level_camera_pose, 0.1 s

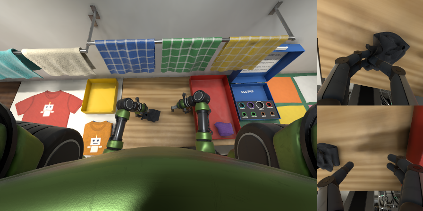R 150 854 292, -9 100 0, 100 9 0, 78, tips 0 -48 146, 12 48 146, -12 47 147. L -115 867 269, 0 100 -1, 97 0 24, 0, tips 0 6 142, 12 -8 145, -12 -8 145. Base. Head 0 69. Camera 956, 0 93 36, 100 0 0
R537713323491600500600509500078t500500500i500500500m500500500 L471717317500600499597500524000t500500500i500500500m500500500 B500500500 E500500

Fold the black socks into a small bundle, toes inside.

Rt500501500i500499501 L475715318500600499598500518000t500489495i500509496m500509496 E501499
